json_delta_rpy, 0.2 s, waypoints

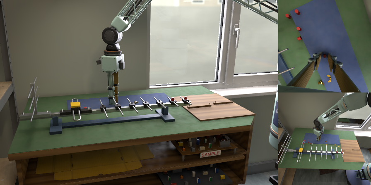R 842 -424 836, 0 0 -100, -50 -87 0, 32. Base. Camera 1046 933 1293, -23 -93 -29, -97 24 0

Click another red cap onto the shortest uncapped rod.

{"arm": {"position": {"x": 0.0, "y": 0.0, "z": -0.1}, "rotation": {"roll": 0.0, "pitch": 0.0, "yaw": -0.5}, "grip": 0.00}}
